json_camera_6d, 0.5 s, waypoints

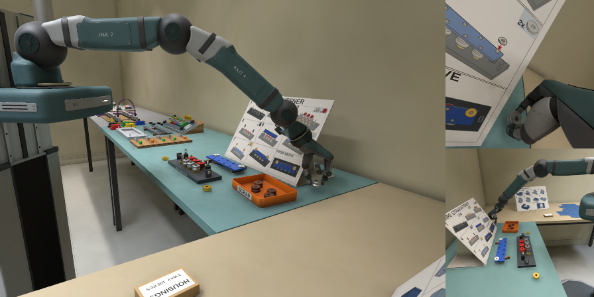R 284 98 858, 0 97 24, 100 -1 4, 11, tips 15 28 124, 15 65 125, 6 44 70. Base. Camera 331, 0 -97 -24
{"arm": {"position": [0.284, 0.098, 0.858], "rotation": [-0.040, -0.238, 0.971, 0.999, -0.012, 0.038], "gripper": 0.011, "thumb": [0.015, 0.028, 0.124], "index": [0.015, 0.065, 0.125], "middle": [0.006, 0.044, 0.070]}, "base": [0.000, 0.000, 0.000]}

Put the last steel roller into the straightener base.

{"arm": {"position": [0.230, 0.028, 0.848], "rotation": [-0.058, -0.239, 0.969, 0.998, -0.011, 0.057], "gripper": 0.000, "thumb": [0.016, 0.042, 0.120], "index": [0.017, 0.052, 0.122], "middle": [0.006, 0.044, 0.064]}, "base": [0.000, 0.000, 0.000]}
